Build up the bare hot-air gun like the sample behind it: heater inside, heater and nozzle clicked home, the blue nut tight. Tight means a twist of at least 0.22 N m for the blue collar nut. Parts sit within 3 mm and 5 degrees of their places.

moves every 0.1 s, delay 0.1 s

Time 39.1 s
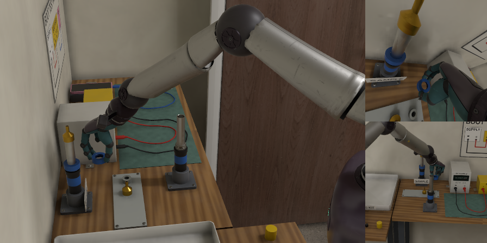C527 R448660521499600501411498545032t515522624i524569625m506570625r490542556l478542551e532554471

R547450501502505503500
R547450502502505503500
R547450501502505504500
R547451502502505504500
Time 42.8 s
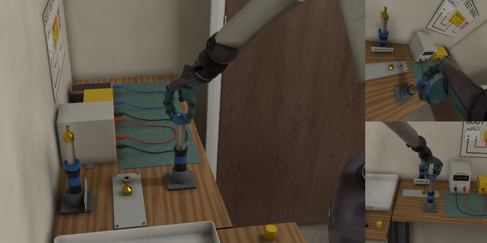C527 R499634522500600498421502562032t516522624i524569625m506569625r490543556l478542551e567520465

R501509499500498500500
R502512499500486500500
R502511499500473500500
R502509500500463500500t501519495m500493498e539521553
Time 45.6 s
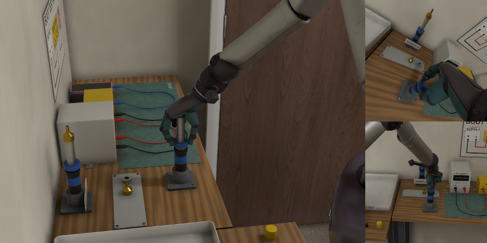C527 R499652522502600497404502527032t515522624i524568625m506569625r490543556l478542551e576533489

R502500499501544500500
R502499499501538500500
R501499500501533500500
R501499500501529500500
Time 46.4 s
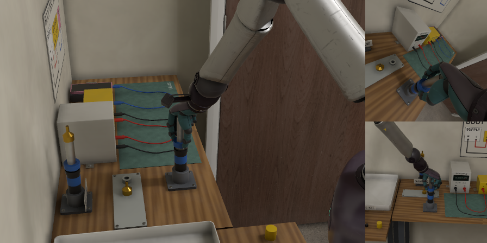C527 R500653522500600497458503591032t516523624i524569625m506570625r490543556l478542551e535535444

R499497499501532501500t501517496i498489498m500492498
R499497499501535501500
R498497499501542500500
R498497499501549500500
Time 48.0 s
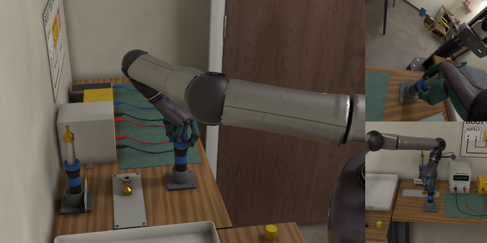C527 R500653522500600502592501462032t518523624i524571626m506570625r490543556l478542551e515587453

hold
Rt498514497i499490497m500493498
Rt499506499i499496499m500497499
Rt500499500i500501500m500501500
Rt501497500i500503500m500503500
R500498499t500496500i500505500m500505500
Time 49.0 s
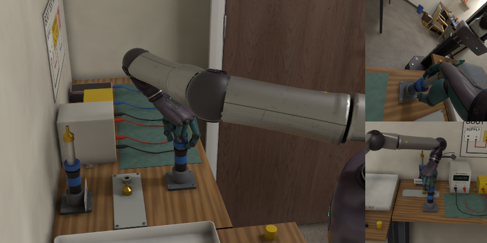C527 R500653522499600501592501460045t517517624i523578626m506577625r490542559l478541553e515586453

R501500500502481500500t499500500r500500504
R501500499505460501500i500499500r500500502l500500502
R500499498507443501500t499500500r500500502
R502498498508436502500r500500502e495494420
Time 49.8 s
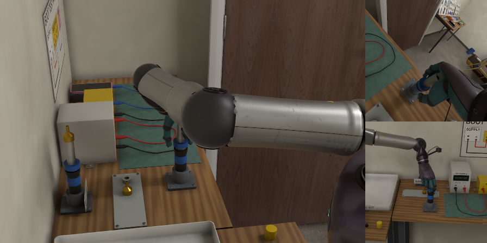C527 R500653522487599505576507564045t515517624i524577626m506577625r490541566l478540559e514576416

R504499502504449504500l501499501e517438506
R504499502503459504500
R504499503502468504500
R504500502501472503500
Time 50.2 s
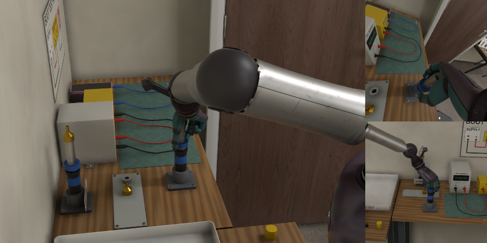C527 R500654522481598498526507596045t515517624i524577626m506577625r490541566l479539560e521554422

R504501502500474503500
R503501502500475502500
R502499502500476502500
R501498501500477502500
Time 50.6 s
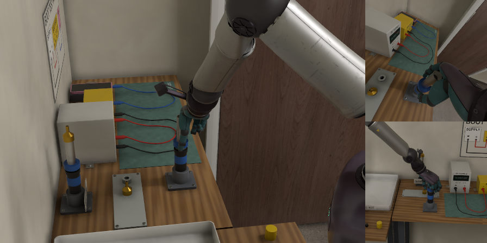C527 R501655522480598492494507600045t515517624i524577626m506577625r490541566l479539560e537534448

R500497501499477503500
R500497501499477503500
R500498501498477503500
R499499501498473503500
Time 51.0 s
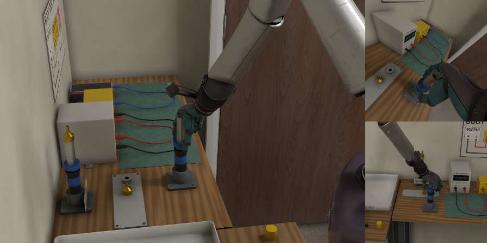C527 R500654522480597486466507594045t515517624i524577626m506577625r490541566l479539560e558528472

R499500500498464502500
R499500500499455501500e560524559
R498500500499446501500
R497500500499439501500
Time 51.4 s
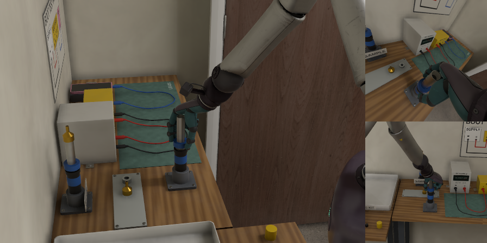C527 R500653522488597477428507569045t515517624i524577626m506577625r490541566l479539560e578535492

R498500499499435501500
R499501498499434500500
R500502497499434500500
R500502496499433499500
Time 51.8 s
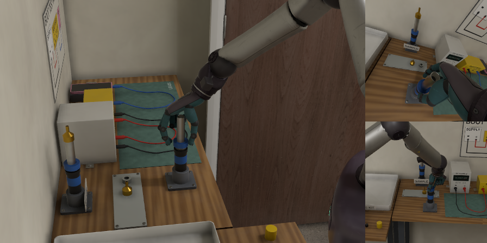C527 R499653523507597476400506498045t515517624i524577626m506577625r490541566l479539560e583551504

R500502495499433499500
R500501494499433498500
R501501493499433498500
R501501493499435498500t500503500i500496500m500497500
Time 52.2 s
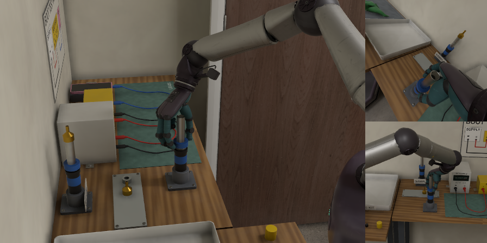C527 R499653523522597489433507426045t515517624i524577626m506577625r490541566l479539560e568567507

R501501494499452498500t500505500i500494500m500495500
R501501495499473497500
Rt500504500i500494500m500495500
R502500497t500499500i500494500m500495500
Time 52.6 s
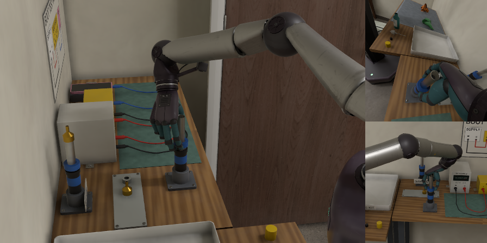C527 R499653522526597501480507402037t515520624i524571626m506572625r490541566l479539560e557574503

Ri500497500m500495500
Rt500501500m501500500
Rt501510499i499496499m500498499r500500499l500500499
Rt501519497i499492498m500495498r500500497l500500497
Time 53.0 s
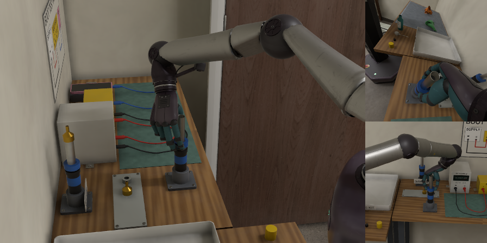C527 R499653522527596502481507402035t515518624i524569626m507569625r490541566l479539560e556574503

Rt502524495i499489497m499491497
R501500499500502500500r500500497l501500497
R501500500500519501500t503523494i499487497m500490497r500500497l501501497
R501500501500542501500r500500497
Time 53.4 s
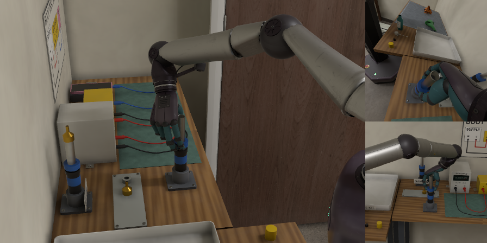C527 R499653522527596500475507403032t514520624i524568626m506568625r490541562l479539556e558573504

R502500502500559500500i498488497r500500497l500500498
R503500502500567500500t504523494r500500497l500500498
R503500502500569500500
R504500502500569501500r500501497l500501498
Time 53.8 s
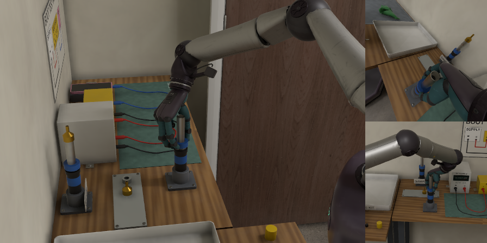C527 R499653522520596482415507447032t513521624i524568626m507568625r490540559l479540553e576560507

R505501501500569501500
R505500500500569501500
R506500499500569500500t505523494r499501499l500501499
R506500499501569500500
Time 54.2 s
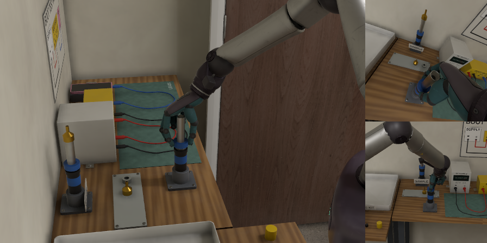C527 R499653523499596473404507528032t513521624i524568626m507569625r490541557l479541552e585544500

R505500498501562500500
R505500497501554500500t506523494r500501499l500501499
R504500497501548500500
R503499497501540500500
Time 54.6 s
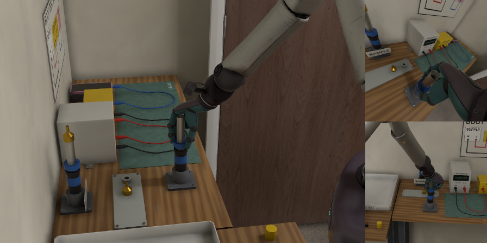C527 R500654523482596479445507583032t515521624i524568626m507569625r490542556l478542551e570531484

R502499497501532499500
R501499498500526499500
R501499498500523499500
R501499497500522500500
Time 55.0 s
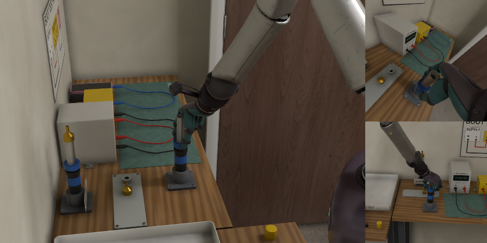C527 R500654522476596487478508597032t516521624i524568626m507568625r490543556l478542550e552529465

R501499497501522500500
R500499497500524500500
R498497497501525500500e436554404
R497496497501527500500
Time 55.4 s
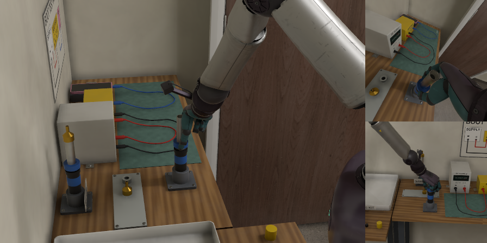C527 R501654522474596494507508599032t517521624i524569626m507568625r490543556l478542550e531539439

R497496497501528500500
R497496497500528500500
R497497496500534501500
R497497496500541501500
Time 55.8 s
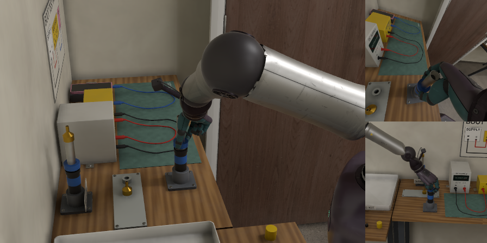C527 R501654522473596504542508590032t515522624i524569626m507569625r490543556l478542550e518563415

R496497496500549500500
R496497496500557500500
R495498496500563500500t505521495i498485496m499488496e489545527
R495498496500566500500e490532546
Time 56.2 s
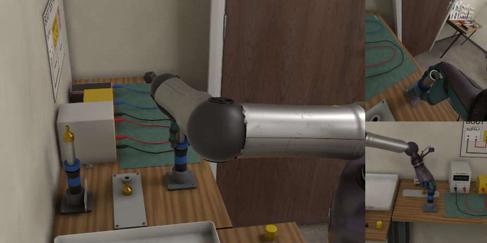C527 R501654522482596520589508545032t514523624i524570626m507570626r490543556l478542550e513585414

R495498497500568500500e493520562
R495499498499568500500e498510574
R496499498499563500500e502503577
R498498499499542500500e504500553
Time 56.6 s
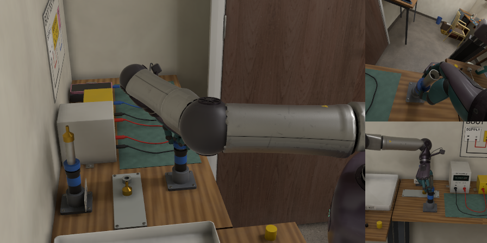C527 R500654522503596527593507465032t517523624i525570626m506570626r490543556l478542550e512591437

hold
R500498499499506501500
hold
hold
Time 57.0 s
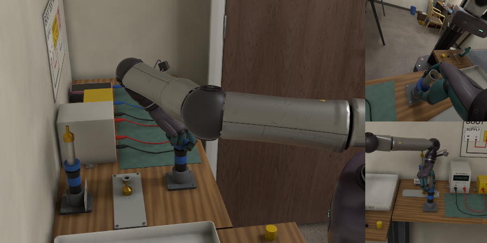C527 R500654522508596525585506449032t517522625i524570626m506569625r490543556l478542550e513591444

Rt501515496i498489497m500493497
Rt500504499i500497499m500498499
Rt500499500i500501500m500501500
Rt500497500i500504500m500503500
R500498499t500495500i500506500m500505500
Rt499493500i499508499m500508500r500497503l500499501
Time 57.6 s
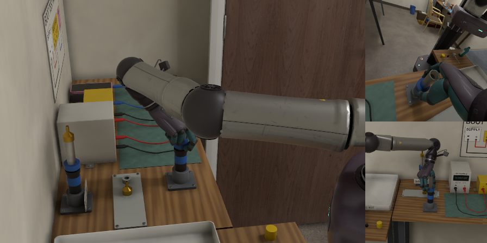C527 R500654521508596525585507449037t517520624i524573626m506571625r490543556l478542550e513590444

Rt499497500i499505499m500506500r500498506l501498505
Rt499500500i499501500m500503500r500499505l501497505
R501500500500495500500t499502500i500499500r500500503l501498506
R502500500500475500500m500499500r500500502
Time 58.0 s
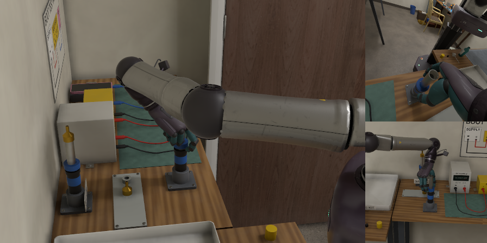C527 R500654521507596525586507449047t516516624i524578626m506578625r490541561l479539555e513590443

R503499500501453500500r500500502l500500503e496501443
R504498500501438500500r500500502
R504497501501432500500r500500502l500500502
R504497502501431499500r500500502e508482439
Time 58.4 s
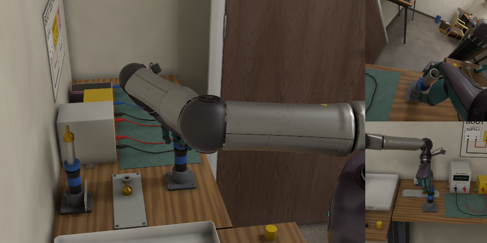C527 R500654521491596525600508502045t515517625i524577625m506577625r490541563l478539558e512588422

R505497503502432499500i500499500r500500502e510473454
R504498503502437499500e511459473
R504498504502443499500
R504499504502451499500
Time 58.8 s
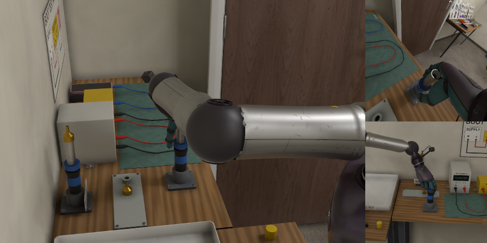C527 R500654522476596511567509574045t515517625i524577625m506577626r490540566l478539560e516574411

R504499504502460500500
R504500503502466500500
R503500502501470500500
R503500502500471500500
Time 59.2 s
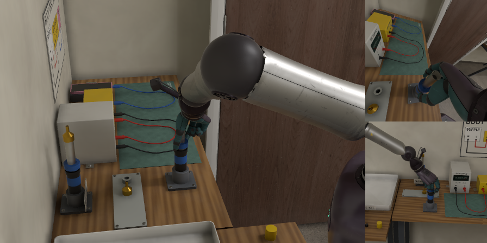C527 R500654522473596499523508597045t515517625i524577625m506577626r490540566l478539560e524548427

R502499502500474500500
R502498502501477500500
R501497501501479500500e561470578
R500497500500479500500
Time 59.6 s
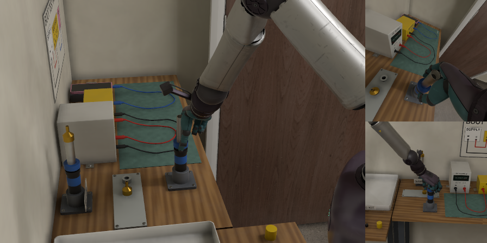C527 R501655522475596491492507599045t515517625i524577625m506577626r490540566l478539560e544531457

R499497501500479501500
R499498501500479501500
R499499501500478501500
R499500500499470500500
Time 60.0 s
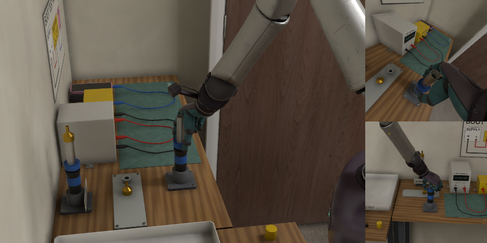C527 R500654523478597486467507594045t515517625i524577625m506577626r490540566l478539560e561529475

R499501500499461500500
R499500501499453500500
R498499501499445501500
R498499500499438501500e535540546
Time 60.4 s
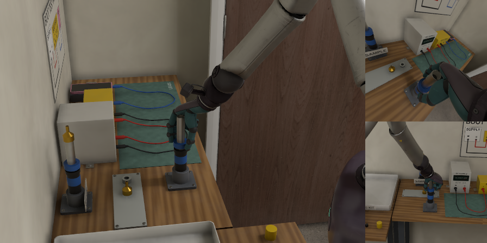C527 R500654522488597477426507567045t515517625i524577625m506577626r490540566l478539560e578536492

R498500499499434501500
R498500498499432500500
R499501496499431500500
R499501495499431500500
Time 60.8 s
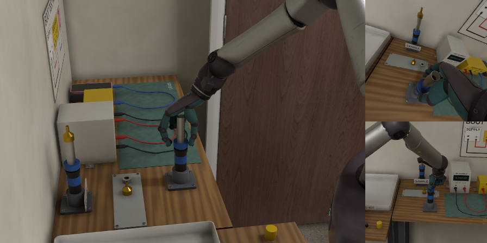C527 R499653523508597476400507493045t515517625i524577625m506577626r490540566l478539560e581551504

R499501494499431500500
R500500494499431499500
R500500493499431498500
R500500493499438498500t500505500i500495500m500495500
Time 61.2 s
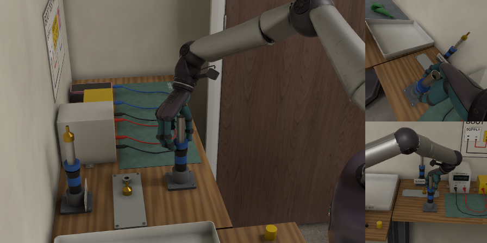C527 R499653523523597490439507421045t515517625i524577625m506577626r490540566l478539560e565568506

R500500494499459498500
Rt500505500i500495500m500495500
Rt499500500i500495500m500495500
Ri500495500m500495500
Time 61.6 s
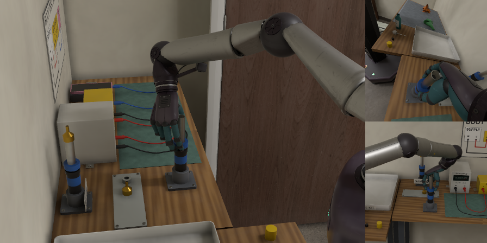C527 R499654522526597501480507402037t516520625i524572625m506572626r490540566l478539560e556573503

Ri500495500m500497500
Rt500502500i500499500
Rt501512498i499496499m500496498r500500499l500500499
Rt501520496i499493498m500492497r500500497l501500497
Rt502525494i499490497m500490496
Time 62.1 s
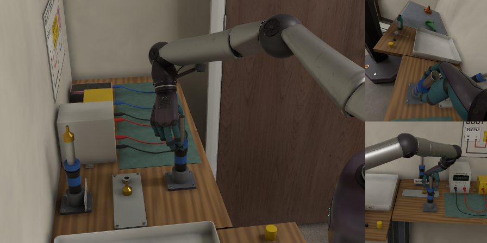C527 R499654522527596501481507402034t515520625i524568626m506569625r490540565l478539559e556573503

R501499499500507500500t501523494r500500497l501501497
R501500500501528500500t501523494i498489497m499489496r500500497l501501497
R501500502501549501500
R501499503500563501500r500500497l500500498
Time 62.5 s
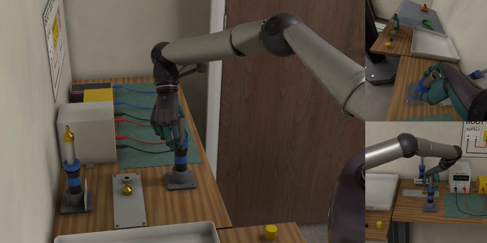C527 R499654522527596497462507408032t515521624i524567625m506569625r490540561l479540555e562569505

R502500503500567501500r500501497l500500498
R503500503500569500500
R504500502500569500500t502523494r500501498l500501498
R505500502500569501500
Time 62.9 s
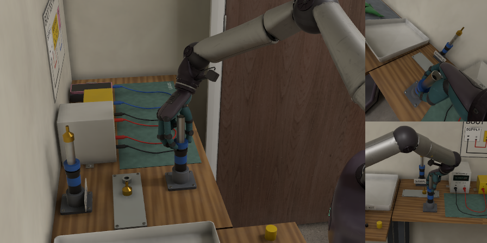C527 R499654522516596478407507464032t515521624i523567625m506569625r490541558l479540553e579554505

R505500501501568501500m500489497r499501498
R506500500501568500500
R506500499501566500500l500501499
R505500499501561500500
